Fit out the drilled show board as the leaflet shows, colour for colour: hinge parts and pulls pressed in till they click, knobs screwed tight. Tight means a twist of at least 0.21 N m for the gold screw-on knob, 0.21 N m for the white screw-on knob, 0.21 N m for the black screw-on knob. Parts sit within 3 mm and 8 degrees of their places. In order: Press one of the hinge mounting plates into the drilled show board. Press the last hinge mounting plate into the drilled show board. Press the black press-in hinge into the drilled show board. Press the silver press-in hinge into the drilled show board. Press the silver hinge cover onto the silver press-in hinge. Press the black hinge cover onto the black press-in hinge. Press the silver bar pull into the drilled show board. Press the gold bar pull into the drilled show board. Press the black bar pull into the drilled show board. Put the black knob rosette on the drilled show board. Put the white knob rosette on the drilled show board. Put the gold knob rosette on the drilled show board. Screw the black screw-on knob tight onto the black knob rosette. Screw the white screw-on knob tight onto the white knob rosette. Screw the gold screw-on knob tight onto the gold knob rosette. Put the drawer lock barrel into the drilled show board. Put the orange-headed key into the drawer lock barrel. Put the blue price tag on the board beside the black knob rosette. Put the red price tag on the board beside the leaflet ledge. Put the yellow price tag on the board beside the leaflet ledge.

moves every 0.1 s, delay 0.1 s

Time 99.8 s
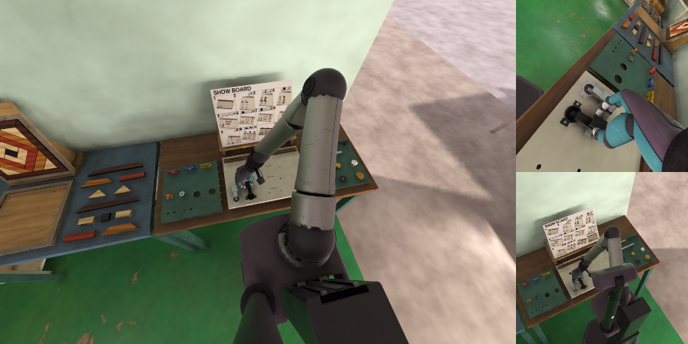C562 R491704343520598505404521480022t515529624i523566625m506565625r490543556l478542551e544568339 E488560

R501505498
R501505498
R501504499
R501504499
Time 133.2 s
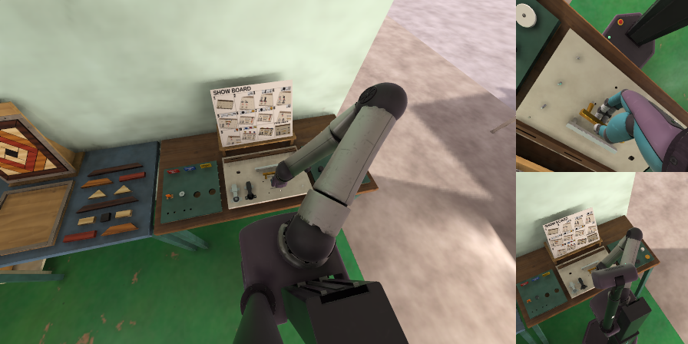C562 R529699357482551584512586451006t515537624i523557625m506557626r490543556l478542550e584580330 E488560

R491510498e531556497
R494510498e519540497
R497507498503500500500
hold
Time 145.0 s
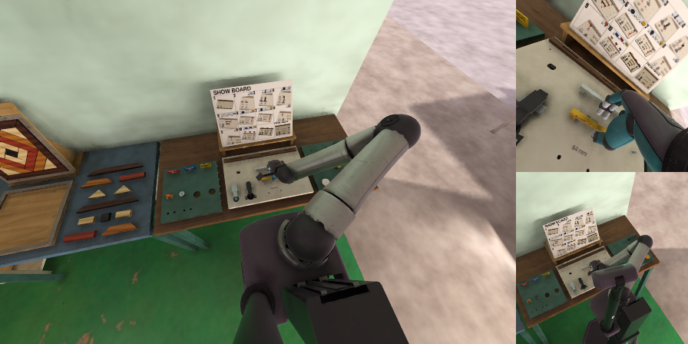C562 R522703356500600500479500598027t515526624i524568625m506567625r490540566l479539560e595591325 E488560

R500511498t501510498i499495499m500496499r500500498l500500498
R500506498500500500500t500502500i500499500m500499500r500500499l500499500
Rt500508498i500495499m500495499r500500498l500500498
Rt499495501i500501501m500501501r500500501l500500501
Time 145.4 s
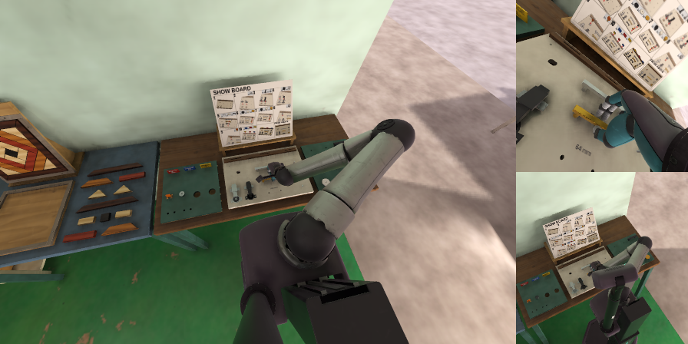C562 R522706355500600500480500598019t516531623i524565625m506565625r490540565l479539559e596594326 E488560

hold
hold
Rt500503501i500495500m500495500
hold
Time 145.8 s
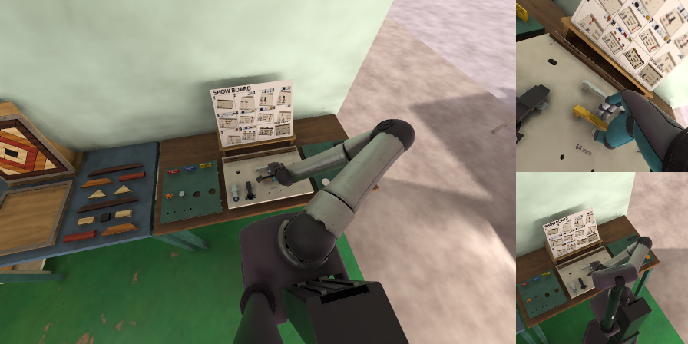C562 R522706355500600500480500598022t515528624i523565626m506565626r490540566l478539559e596594326 E488560

Rt500505500i500494500
Rt500506500i500495500m500496500
Rt501508498i500496499m500497499r500500499
Rt502517494i499492497m500492497r500500497l501500497
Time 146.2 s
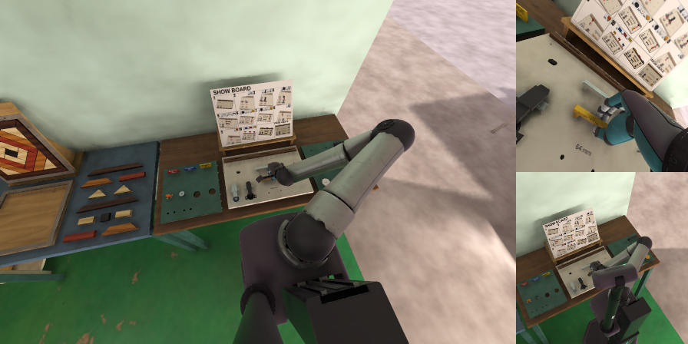C562 R522706355500600500480500598010t515534625i524559626m506559625r490540566l478539559e596594326 E488560

Rt502522491i498490496m499490495
Rt502518493i498491497m499491496r500500497
Rm499491496r500500497l501501498
Rt502517494l501501498
Rt502516494m500491496r500500497l500500498
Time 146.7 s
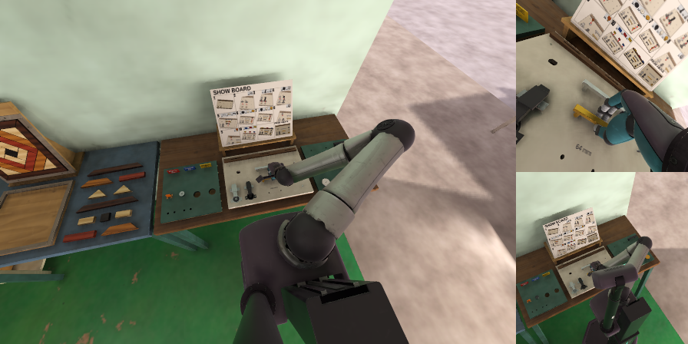C562 R522706355500600500479500598008t515536624i523558625m506559625r490540561l479540555e596594326 E488560

Ri499492497r500500497l500500498
Rt502515495m500492497l500500498
Rt501515495r500501497l500501498
R500501499i499493498m500493497l500501498
R500503499t501514495
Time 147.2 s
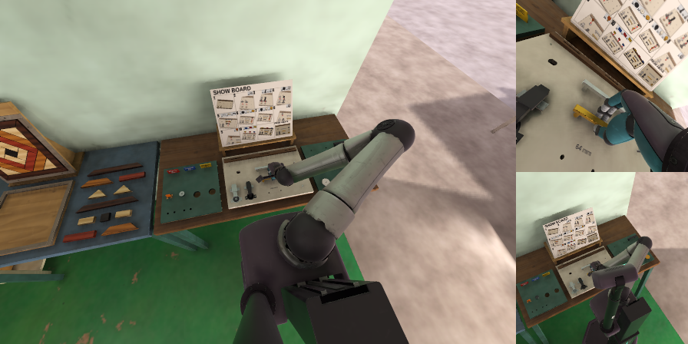C562 R522706355500600500480500598008t515535624i523558625m506558625r490541557l478541552e596594326 E488560

R500504499i499494498r500501499l500501499
R500505499t501513496l500501499
Rm499494498r500501499
Rr499501499
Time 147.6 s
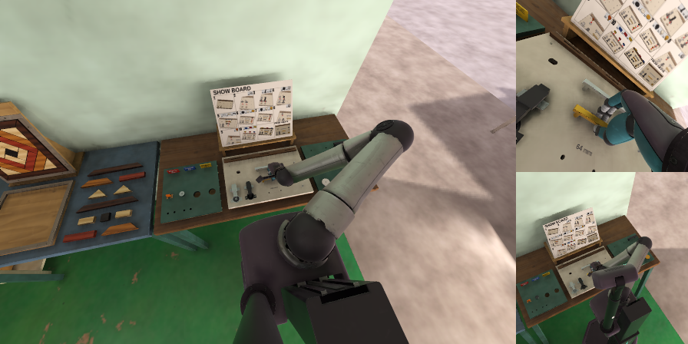C562 R522706355500600500479500598008t515535624i523558625m506558625r490542556l478542551e596595326 E488560

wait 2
R501501499
R501499499
R500498499
R500497500
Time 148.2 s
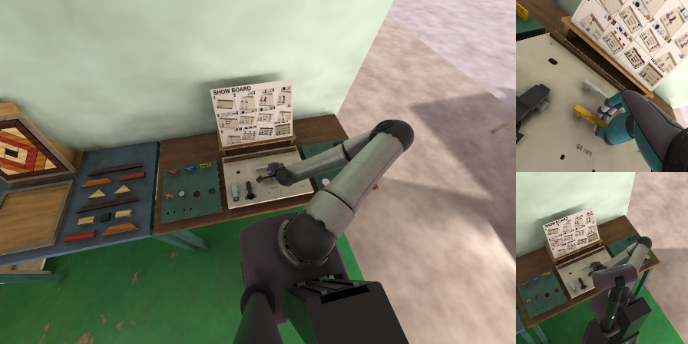C562 R522706355500600500479500598008t515535624i523558625m506558625r489542556l478542551e596594326 E488560

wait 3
R500499499t501510497i500496499m500496498
Rt500503499i500499499m500499499
Rt500499500i500501500m500501500
R501495499t500497500i500503500m500503500
R502485500t500495500i500505500m500505500
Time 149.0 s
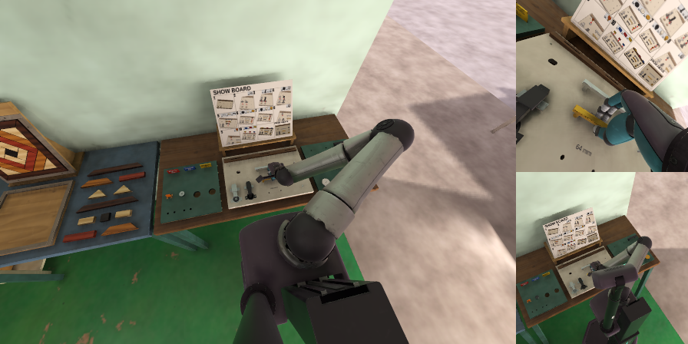C562 R522706355500600500480500598011t515533624i523559625m506559625r489542556l478542551e595594326 E488560

R505476502t500488500i500512500m500513500r500500503l501498502e501472489
R517477508t500490500r500499504l500499503e505469481
R531484516t500493500r500498507l501498506e510470475
R545491524t500498500r500500504l500499504e513474471
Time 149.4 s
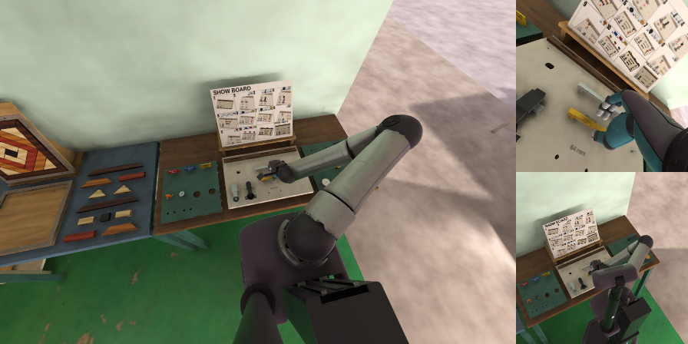C562 R525700357500600500480500598033t515522625i523570625m506571625r490542559l478541553e597585321 E488560

R554495530i500501500r500500504e513477471
R560498533r500500502l500500502e512481473
R563499534r500500502e510485477
R563499535m501500500r500500502e508489481
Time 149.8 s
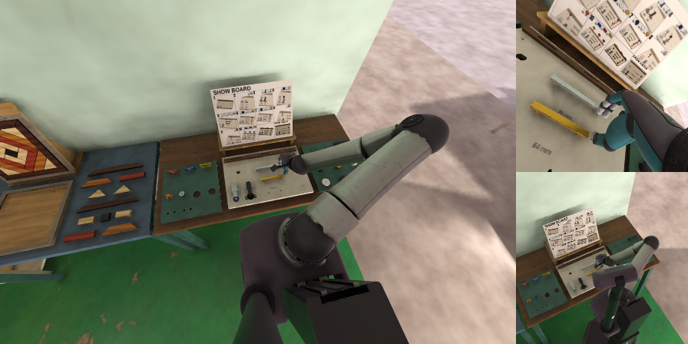C562 R542699367500600500480500598036t515521625i523571625m506572625r490541564l478539557e600578313 E488560

R564499535l501500501
R564499535r500499501l501500501
R564499535r500499501
R563498535l500500501
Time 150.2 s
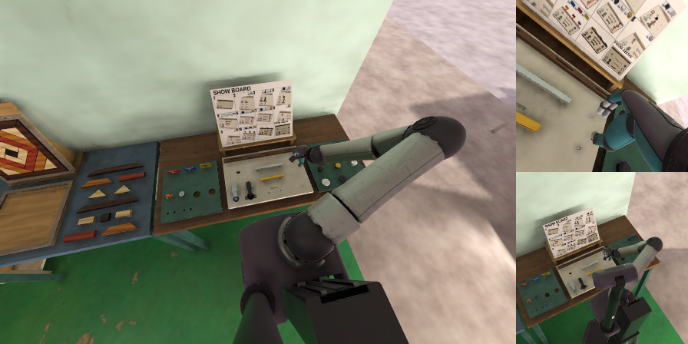C562 R562699379500600500479500598036t515521625i523571625m507572625r490541565l479539559e601576309 E488560

R563498535
R563498534
R563499534
R563499535
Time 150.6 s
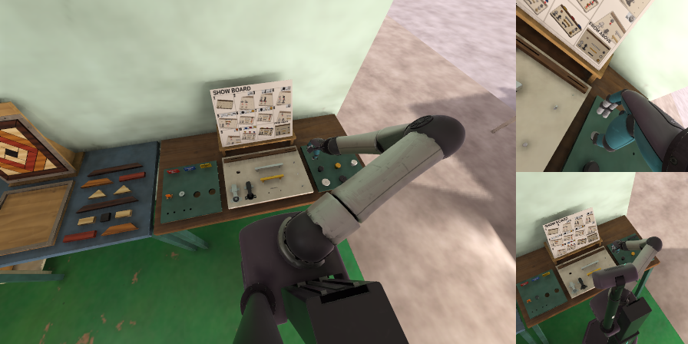C562 R582699390500600500479500598036t515521625i523572625m507572625r490540566l478539559e600577311 E488560

R563499535
R563498535e496522519
R562498534
R562498534
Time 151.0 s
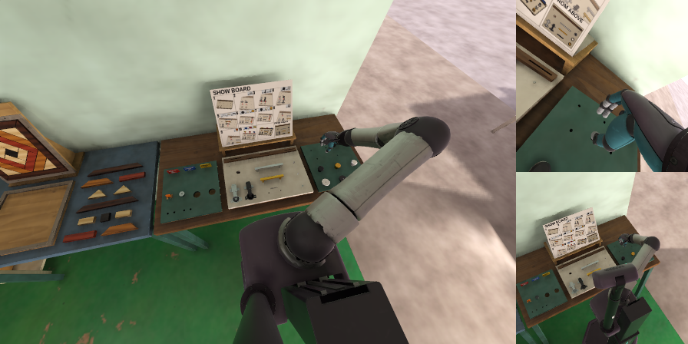C562 R603699402500600499479501598036t515521625i523572625m507572625r490540566l478539559e599584317 E488560

R560499534
R556503531
R549507527
R535511519
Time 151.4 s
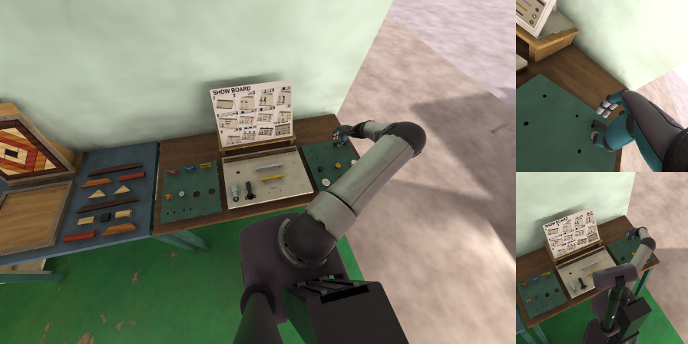C562 R622699413499600499479500598036t515521625i523572625m507572625r490540566l478539559e598598323 E488560

R522514511
R510511505
hold
hold
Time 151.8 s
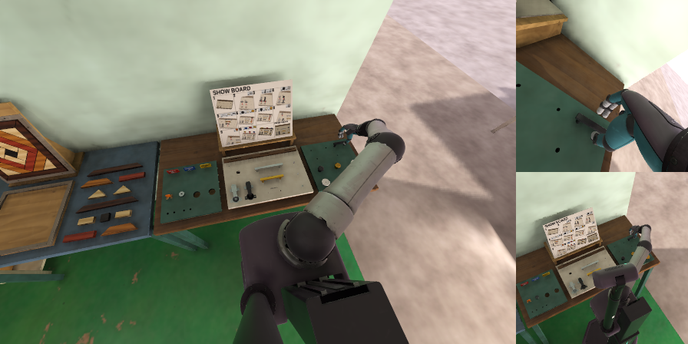C562 R629703417500600500479500598036t515521625i523572625m507572625r490540566l478539559e598608326 E488560

hold
R500499499
hold
R500500499t500506500i500496500m500495500
R499505499
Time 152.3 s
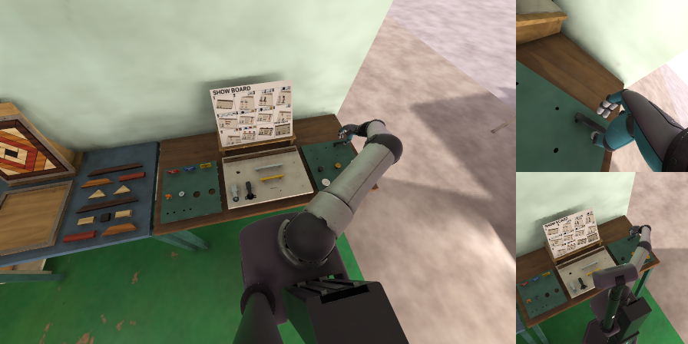C562 R629704417500600500480500598034t515522625i523571625m507572625r490540566l478539559e598608326 E488560

R499511498i500496500m500495500
R498515498i500499500m500499499
R498515498t501509498i500496500m499496499r500500498l501500499
R499510499t500503499i500499500m500498500r501500500l501500500
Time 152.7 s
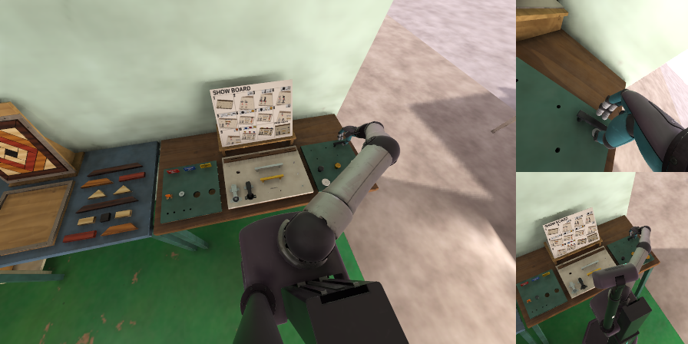C562 R629708417500600500479500598024t515528624i523567625m507567625r490540566l478539559e597612326 E488560

R499506499t501508498i500497499m500496499r500500498l500500499
Rt500496501i500501500m500501501r500500501l500500501
hold
Ri500501501m500502501
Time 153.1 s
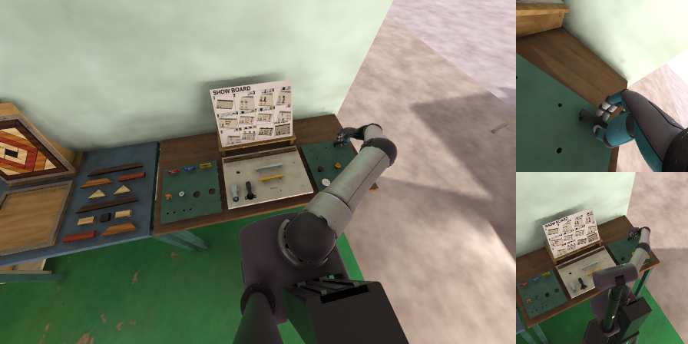C562 R629710417500600500480500598020t515530624i523566625m506565625r490540566l479539559e597614326 E488560

hold
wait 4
R499498498
hold
hold
